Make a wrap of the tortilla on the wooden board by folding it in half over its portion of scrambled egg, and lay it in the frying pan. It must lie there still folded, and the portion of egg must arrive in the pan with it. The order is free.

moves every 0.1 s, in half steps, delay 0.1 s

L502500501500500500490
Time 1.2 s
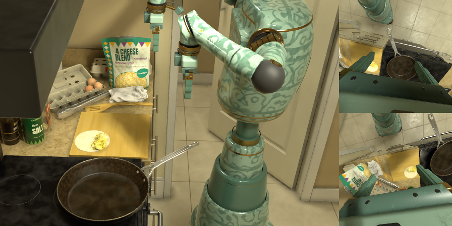C534 R496699654500600500501500400110e520645723 L522700580499600499500499400110e574660531

R501500511 L489500507500510500500
R505498529 L471502518500524503481
R504498549 L450504534501542506500
R504500562 L431504545501556506483
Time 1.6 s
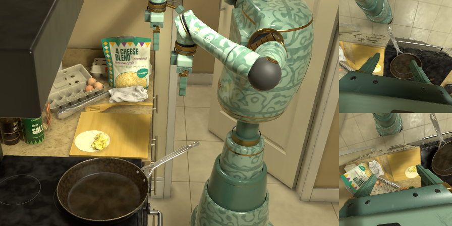C534 R497699660500600500501500400110e521645729 L516701583498600500482499402083e568657534

R505500558 L423506549498562506500
R504500547 L420508549499566507483
R503500528 L421506547498566509500
R503498512 L421506547498568509486
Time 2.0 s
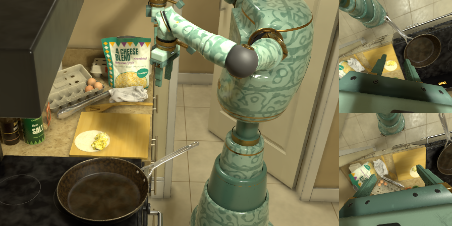C534 R497699670500600500501500400110e522645739 L498702594494600500438497422049e552653542

L422506550498566509500
L420506549497566508500
L419506550495566509500
L420506549494566511500
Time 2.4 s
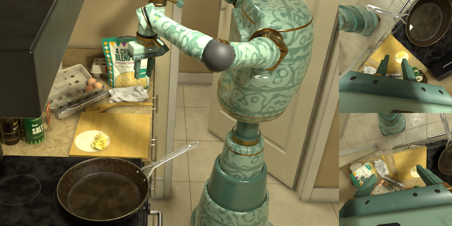C534 R497699671500600500501500400110e522645739 L481704605490600502408492462035e538656553

L424506547495564509500
L428506545494560508500
L439504538494552508500
L451502530497540508500
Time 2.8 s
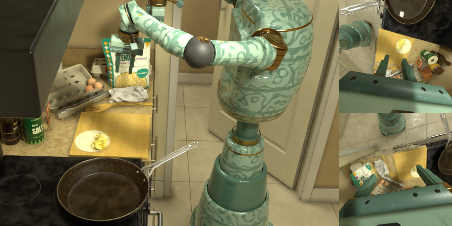C534 R497699671500600500501500400110e522645739 L467706614487599502401487502035e528659563

L471502518498524506500
L491500505498510503500
hold
hold
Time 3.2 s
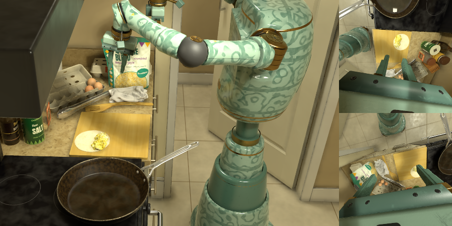C534 R497699671500600500501500400110e522645739 L462706617485599503403485518035e524662569

L500498500
hold
L500500500
R501506498 L500504500
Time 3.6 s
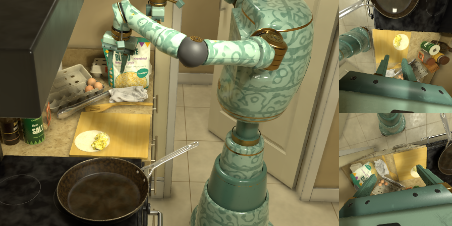C534 R497699671500600500501500400110e522645739 L461706617485599503403485517035e524662569

R501514498e500512500 L500514500e498516499
R500524500e500522500 L500524500e497530498
R500534500e499530502 L500534500e495542496
R500540500e497534500 L500540500e497546495
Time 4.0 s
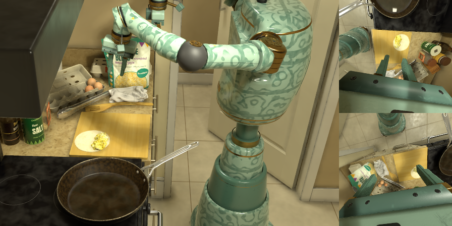C534 R497705670500600500501500400110e521649739 L461711617485599503403485517035e523668568

R500548500e496542502 L503550500e495552493
R502548501e493544502 L502548501e495552493
R502544501e493540502 L500544500e495546496
R500536500e496534502 L500536500e495538496
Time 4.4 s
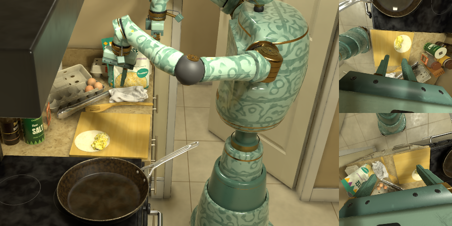C534 R497715671500600500501500400110e520658740 L461722617485599503403485517035e522679567

R500536500e494536501 L502536501e495540496
R502536501e494536501 L502536501e495540496
R502538501e494538501 L500538500e495540496
R500542500e493540502 L501540498e494544495
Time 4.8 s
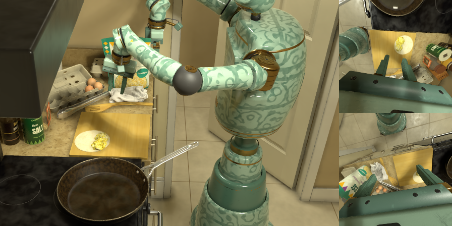C534 R497724671500600500501500400110e519666740 L461731617485599503403484517035e521688566

R500540500e492540501 L501540498e494544495
R500536500e492538501 L500538500e494540495
R503534500e493536502 L502534501e494536498
R503536500e493536502 L502536501e494538495
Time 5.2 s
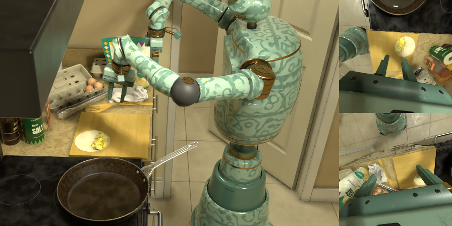C534 R497732670500600500501500400110e517675740 L461739617485599503403484517035e520697565

R502538501e492538501 L502540501e494542495
R500538500e492538501 L500538500e494540495
R500538500e492540501 L500538500e494540495
R502542501e489542501 L501540498e492544494
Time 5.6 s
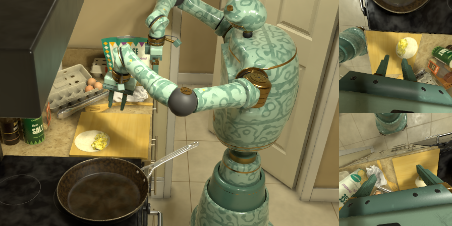C534 R497741670500600500501500400110e515684741 L461748617485599503403484517035e519706564

R502542501e489540501 L503540500e492544494
R500536500e490536503 L502536501501500498500e492538494
R503536500e489538501 L502536501e491538495
R503536500e489536501 L500536500e492538494
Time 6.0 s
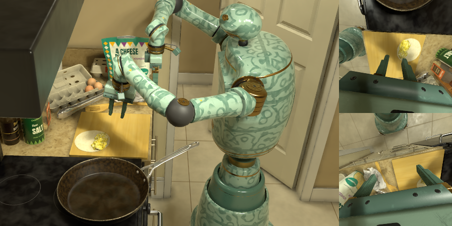C534 R497749671500600500501500400110e514690741 L461756617485599503403485517035e517713563

R502532501e492532501 L501532498e492534494
R502534501e490536503 L503534500e492536494
R502530501e489536501 L503530500e492536494
R503522500e492530501 L502522501e494530495
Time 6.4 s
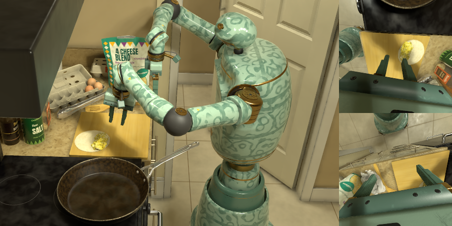C534 R497757671500600500501500400110e511698742 L461764617485599503403485517035e516721561

R503514500e496518499 L504512501499500502500e495516496
hold
R503498500 L503498500
hold
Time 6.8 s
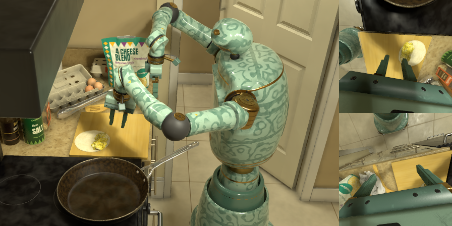C534 R497759670500600500501500400110e510702742 L461766617484599503403484517035e515725560

hold
hold
L478502508
L455504515
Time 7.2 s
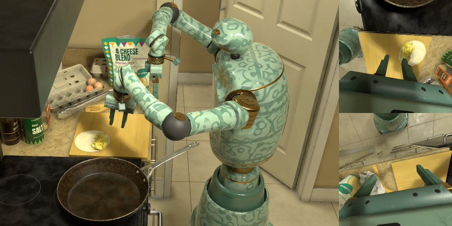C534 R497759670500600500501500400110e510702742 L460766618485599503403484517035e514725562

L434508522
L419512528
L414518528
R502500501 L414526528500500503500
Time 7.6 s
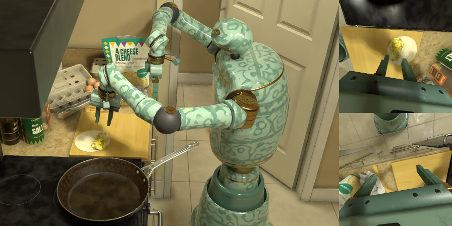C534 R497759670500600500501500400110e510702742 L445768623486599503403485517035e508727571

L420532526
L431540522
L451540517
L468534511
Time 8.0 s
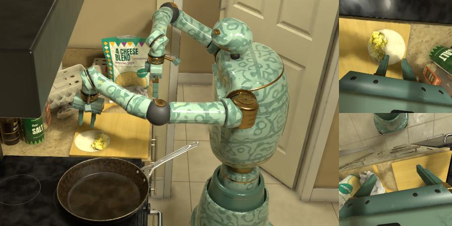C534 R497759671500600500501500400110e510702742 L429777628486599503403485517035e500733593

L483520505
hold
L500500500
hold
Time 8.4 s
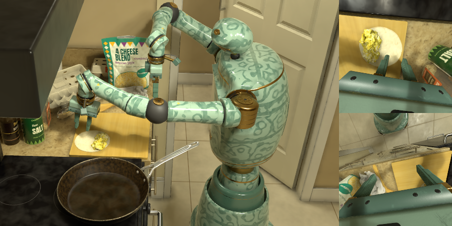C534 R497759671500600500501500400110e510702742 L426779629485599503403485517035e500734596

L501504498
L507522498499500494500
L512540494499498489500
L514544496497498488500
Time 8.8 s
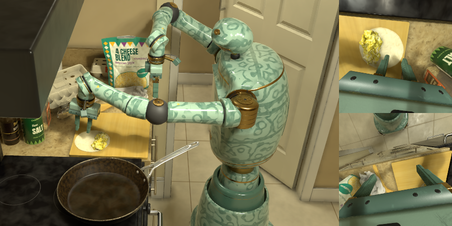C534 R497759671500600500501500400110e510702742 L427783628488599503402488517035e500735596

L512538497497500490500
L508530499498500493500
L503522500
L500512500
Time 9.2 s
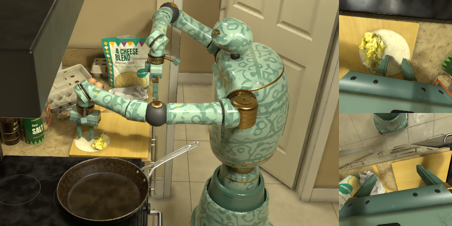C534 R497759671500600500501500400110e510702742 L429791627495600501402495517035e499739599

hold
hold
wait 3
L503498500
hold
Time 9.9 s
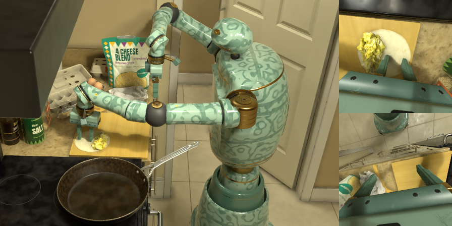C534 R497759671500600500501500400110e510702742 L429792628495600501402495517035e499740600

hold
hold
L500500500
L500504500
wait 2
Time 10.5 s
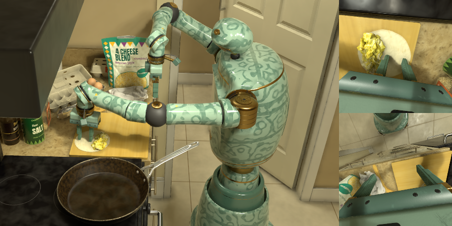C534 R497759671500600500501500400110e510702742 L429793627495600501402495517035e499741600

hold
L502500501
L502504501
hold
hold
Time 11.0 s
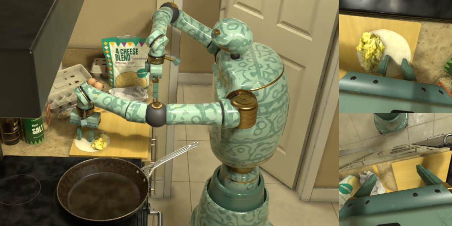C534 R497759671500600500501500400110e510702742 L429793628495600501402494517035e499741600

L508502499500500497500
L514502498499500494500
L518502499501500493500
L521504499498500493500
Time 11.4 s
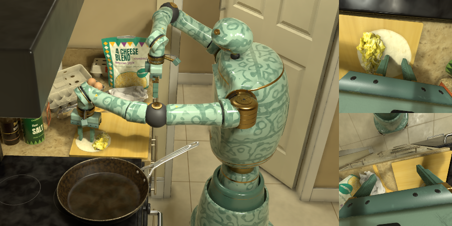C534 R497759671500600500501500400110e510702742 L430793628497600501401497517035e499741599

L516502500498500496500
hold
hold
hold
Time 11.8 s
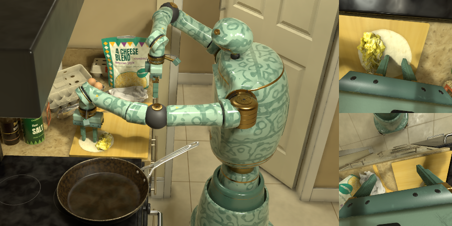C534 R497759671500600500501500400110e510702742 L433793627500600500401500517035e500741598

L514502498
L528502500
L540502498e510498446
L545502498501500498500e512496446
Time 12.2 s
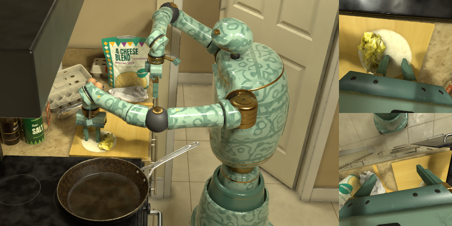C534 R497759671500600500501500400110e510702742 L437793627499600500401499517035e500742593

L547502499
L544502499
L534502499499500494500
L523500500499500489500
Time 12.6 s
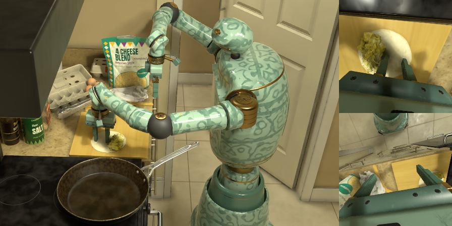C534 R497759671500600500501500400110e510702742 L447793627501600500401501517035e503741582

L513500503
L506500502499500494500
hold
hold
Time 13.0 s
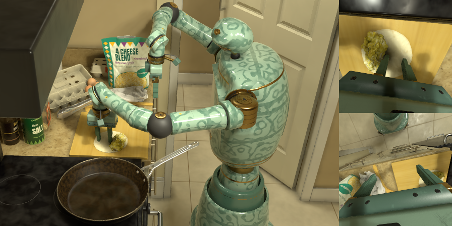C534 R497759671500600500501500400110e510702742 L448793627505600499402505517035e503740583

L507502498
L512500497500500500511
L515500497
L512500497500500500510
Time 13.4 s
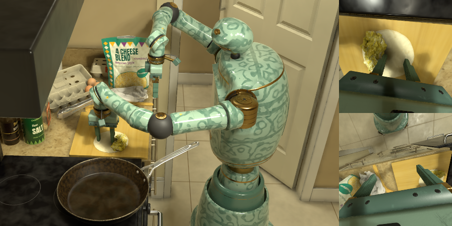C534 R497759671500600500501500400110e510702742 L450793627505600499401505517046e503740582

L508494499
L499490502
L475486506
L453488508500500500479
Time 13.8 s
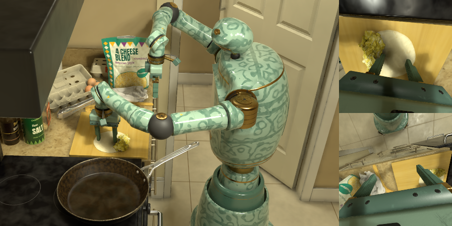C534 R497759670500600500501500400110e510702742 L448791627505600500402505517056e503739582

L454496509
L468504505
L483504502
hold
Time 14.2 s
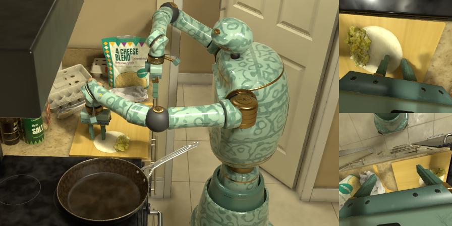C534 R497759671500600500501500400110e510702742 L441791628505600499402505517035e500740591

hold
hold
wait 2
L500504500
L497510500
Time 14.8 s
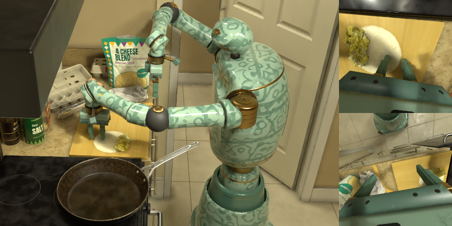C534 R497759671500600500501500400110e510702742 L441792629505600499402505517035e500740591

L497510500
L500506500
hold
L503500500500500500488
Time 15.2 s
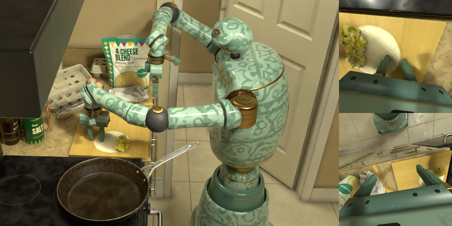C534 R497759671500600500501500400110e510702742 L440793629505600499402505517035e500741592

L507500501
L511502499500500500482
L514502498
L515502497501500498494
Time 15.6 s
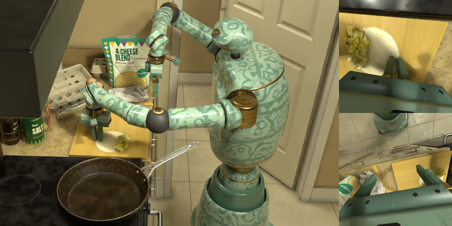C534 R497759671500600500501500400110e510702742 L442793628504600499401504517012e501741589

L512502497500500497494
L510502497
L508502499
hold
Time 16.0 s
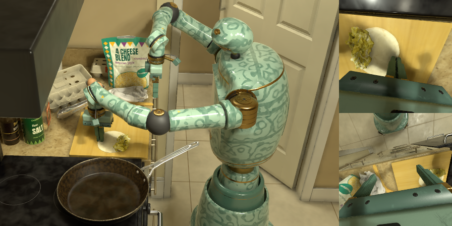C534 R497759671500600500501500400110e510702742 L444793628505600499402505517003e501741587

L503498500
L503494500500500500500
L506482499500500503500
L507474498
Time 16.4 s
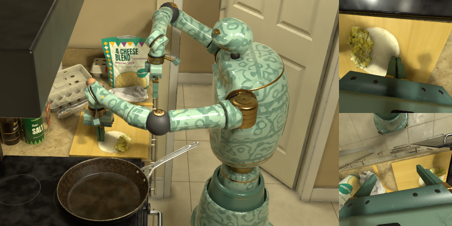C534 R497759671500600500501500400110e510702742 L445792628504600499401505517003e502740586

L506482499500500503500
hold
L500498500
hold
